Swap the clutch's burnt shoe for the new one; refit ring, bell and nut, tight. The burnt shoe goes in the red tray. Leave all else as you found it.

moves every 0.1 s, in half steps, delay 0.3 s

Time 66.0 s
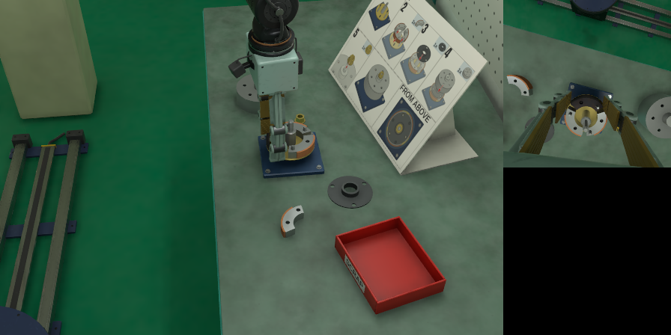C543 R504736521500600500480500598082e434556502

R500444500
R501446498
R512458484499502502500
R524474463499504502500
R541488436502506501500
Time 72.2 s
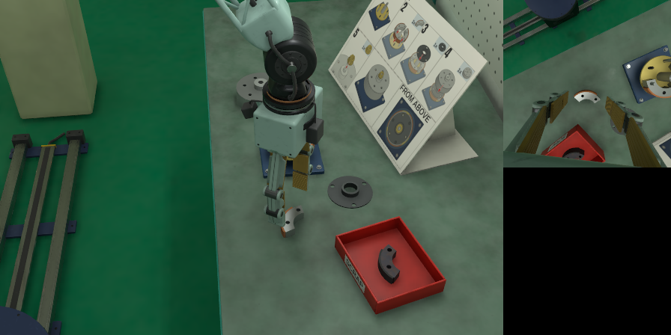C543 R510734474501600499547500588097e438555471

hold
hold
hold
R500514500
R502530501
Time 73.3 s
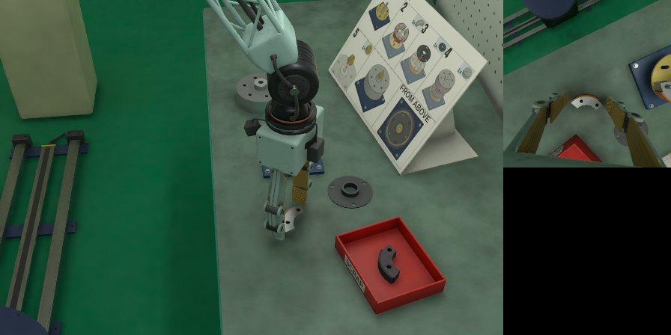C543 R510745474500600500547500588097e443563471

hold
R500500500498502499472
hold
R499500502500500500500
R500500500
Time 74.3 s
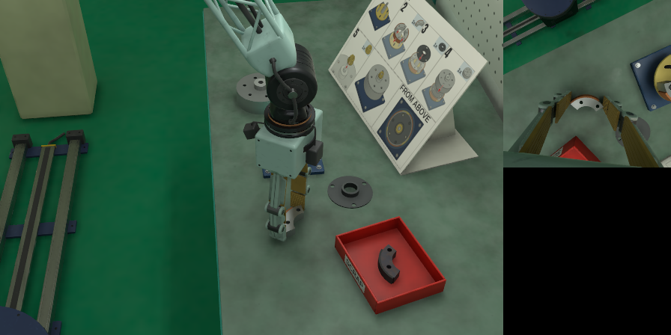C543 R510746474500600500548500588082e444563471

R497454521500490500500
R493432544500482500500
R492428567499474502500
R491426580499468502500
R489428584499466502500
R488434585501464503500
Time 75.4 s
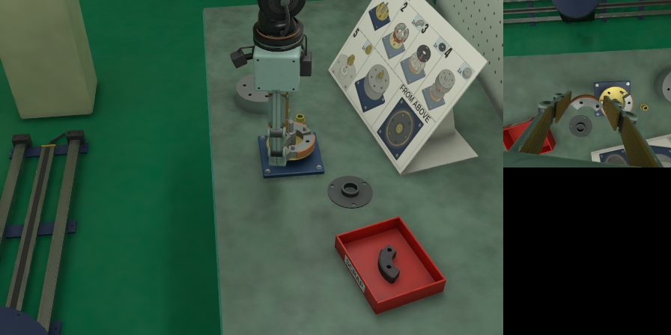C543 R506717506501600499504501600082e427544491

R496536548502480501500
R497554521
R500556504
R499540497
R499522497
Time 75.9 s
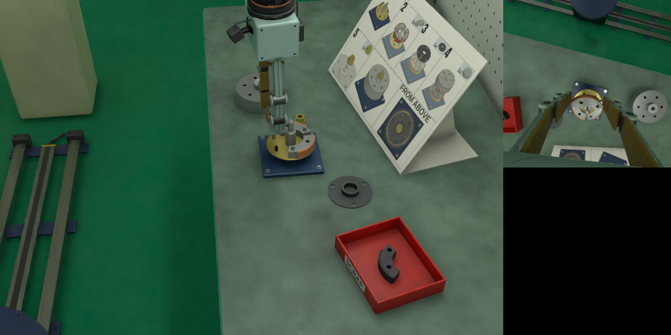C543 R504720522500600498481502598082e428548501

R500514500
hold
R500502500
hold
hold
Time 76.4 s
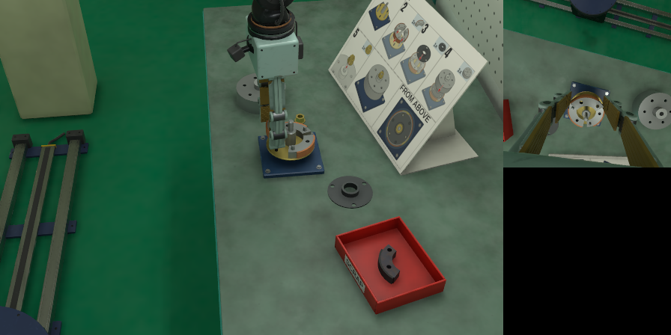C543 R504727522500600500481500598082e431551501

R500506500
R500514500
R500524500
R500526500
R500526500
R500522500
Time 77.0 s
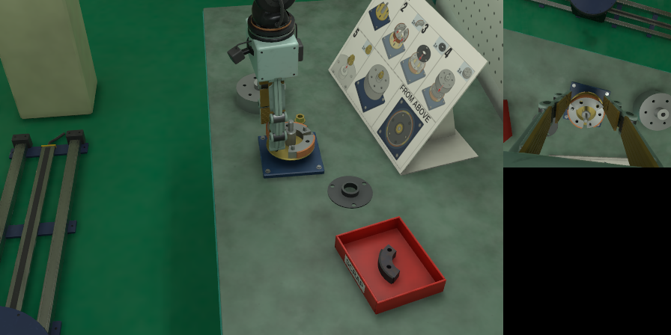C543 R504729522500600500481500598082e432554502

R500516500
R500510500
R500504500
hold
R500500500500500500500
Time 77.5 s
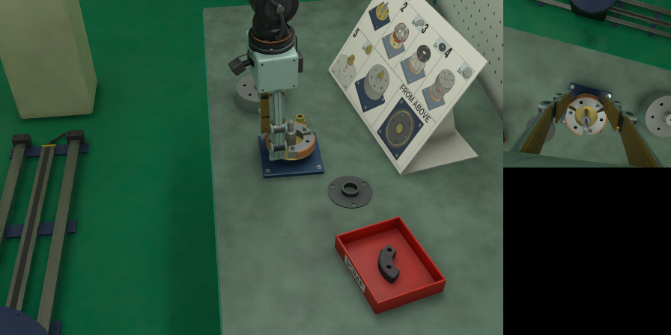C543 R504735522500600500481500598082e435557503

hold
hold
R500502500500500500512
hold
hold
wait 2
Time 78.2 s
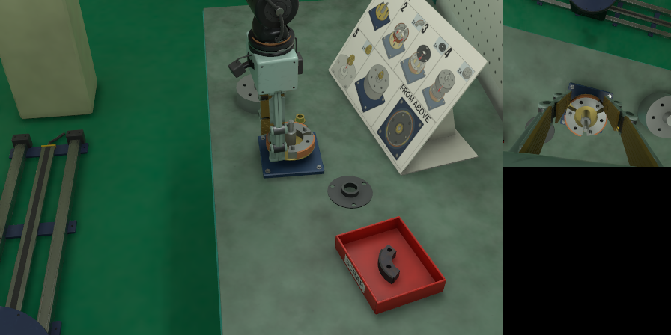C543 R504736522500600500481500598083e435557502

hold
R500474500
R500448500
R500422500
R503418499
R511426493499496502500
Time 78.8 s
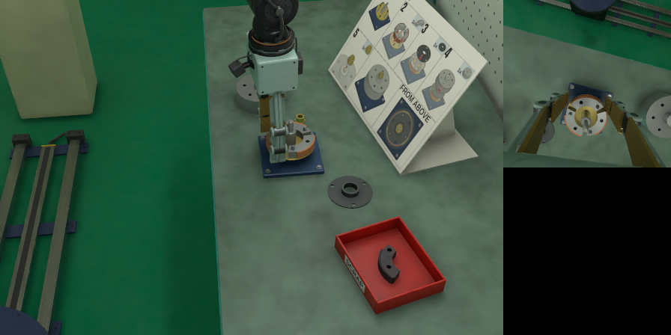C543 R504733522500600500481500598094e432554502

R526442483499492502460
R551472467501486503460
R572492451501480503460
R586510443499476502460
R587522444500476500500
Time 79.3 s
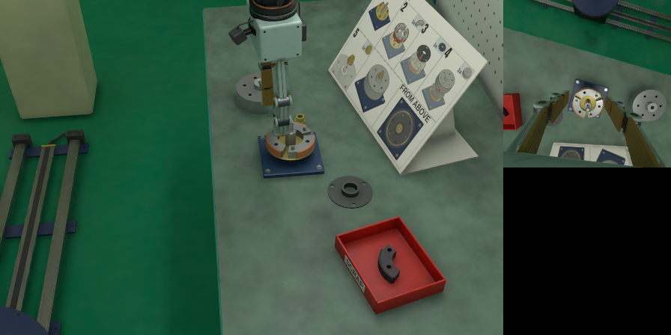C543 R507714519501600500477500597094e428546497

R586532446501476498500
R585540445499476497500
R582548445499476497500
R574554450499478495500
R560564460499484495500
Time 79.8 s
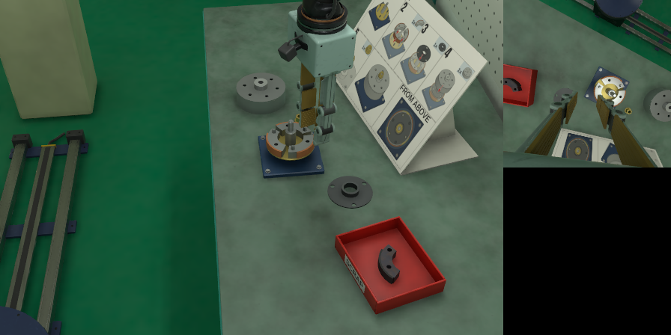C543 R527717507498600501459499591051e438558490

R540568474499490495500
R521558487
R506542494
R499524497500500496500
R500516500
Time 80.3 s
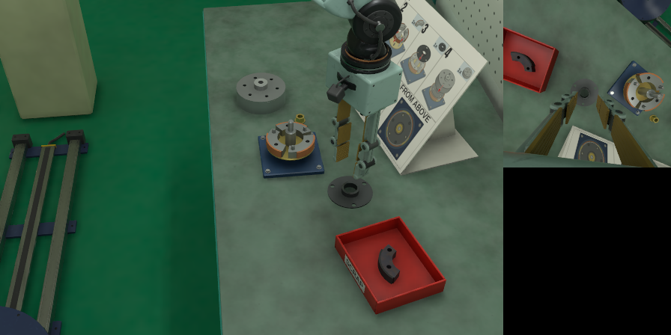C543 R545733496498600500444499583051e452580484

R500508500
hold
hold
hold
R500516500
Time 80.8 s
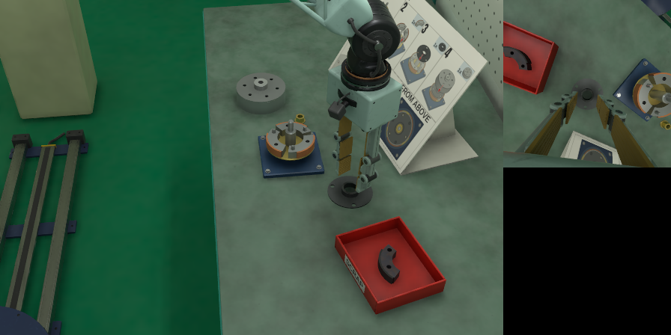C543 R545738495500600500444499583051e452582484

R500530500
R500534500
R500524500
R500514500
R500510500
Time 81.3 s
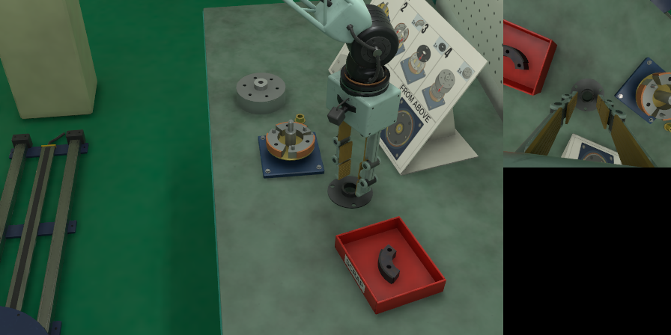C543 R545743495499600500444499583051e454585484

hold
hold
hold
R500500500498498499472
hold
R500500500500500500500
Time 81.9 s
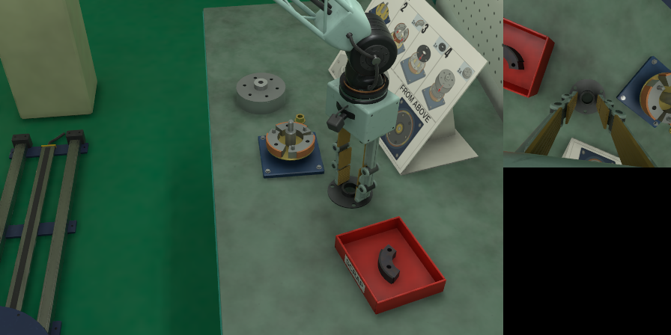C543 R545745495500600500444500583051e454586484

hold
hold
hold
hold
hold
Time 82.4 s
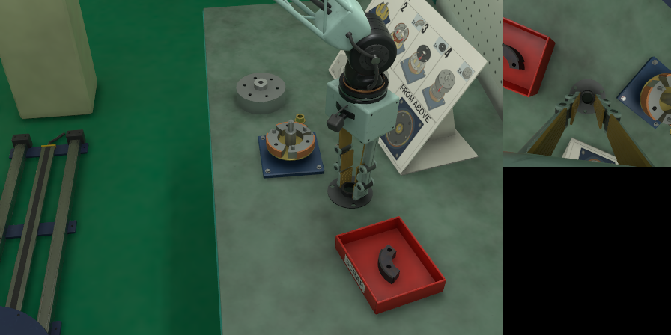C543 R545745495500600500443500582036e454586484

R498476503
R494448506
R484420516
R471416527
R457420542
R447426553
R440440560
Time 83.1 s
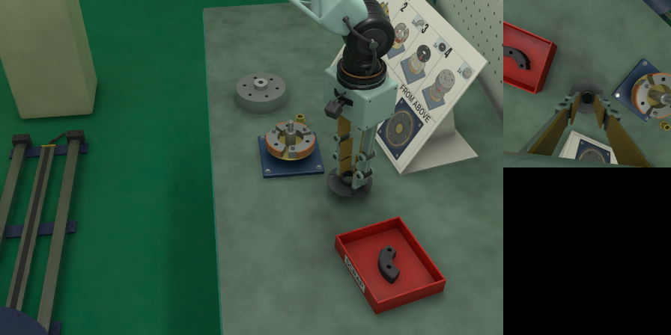C543 R544736497501600500443500582036e451578485

R436450564
R432460567
R431470569
R436480563
R447492553
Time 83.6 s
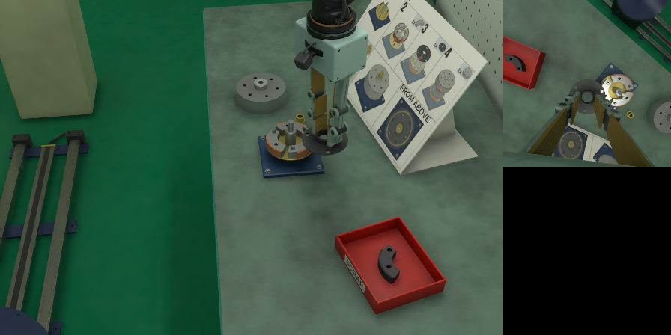C543 R530718510502600500443501582036e438559493

R466506531
R485516514
R495520504
R499514502502498501500
R500506500
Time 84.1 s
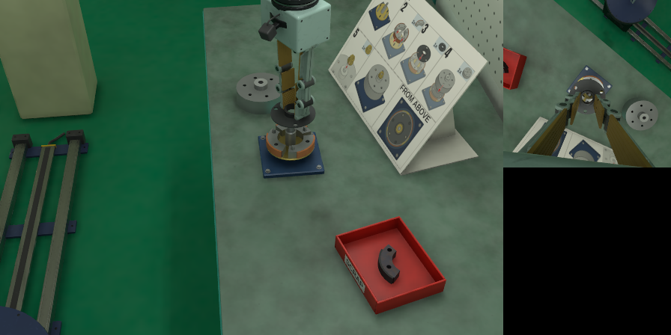C543 R515714525501600499443501582036e430551502

R500502500
hold
hold
R500508500
R500516500
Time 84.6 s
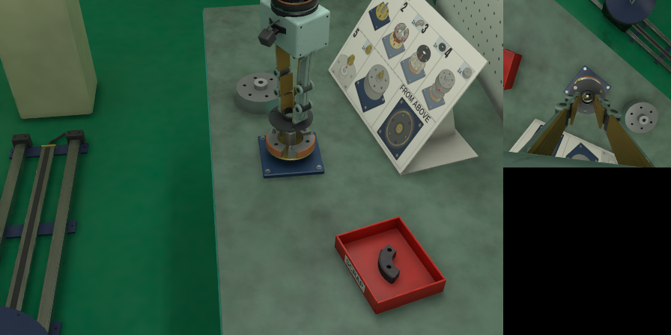C543 R515717525500600500442500582036e431552501

R500528500
R500534500
R500536500
R500536500
R500532500
R500526500
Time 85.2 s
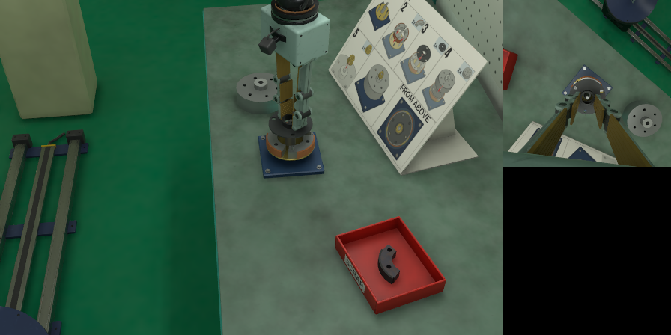C543 R515722525500600500442500582036e433555502

R500516500
R500510500
hold
hold
hold
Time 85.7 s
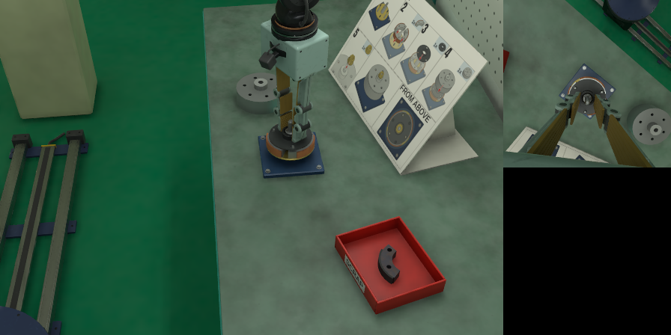C543 R515730525500600500442500582036e436560503

R500502500500500500515
hold
hold
hold
hold
hold
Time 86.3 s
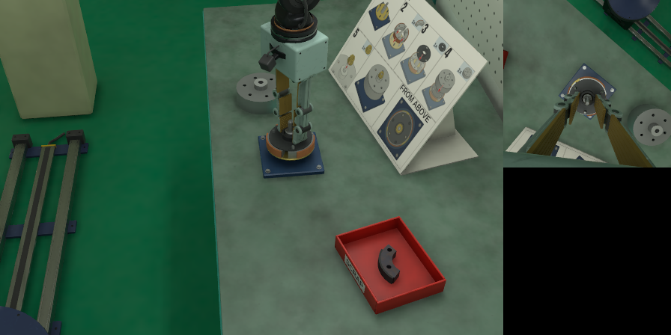C543 R515731525500600500442500582051e437560503

R500474500
R500448500500500500540
R499430502500500500540
R499436506500502500540
R492454526501502494540
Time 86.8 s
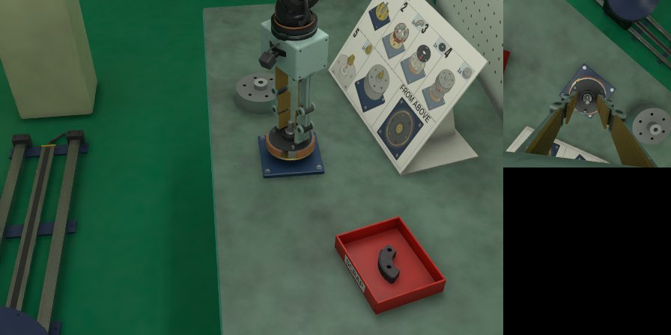C543 R515726525500600500442500582052e434557502

R486470552504502484540
R478488579508504477540
R473498595511504472534
R469506602514504471500
R469510602517504470500
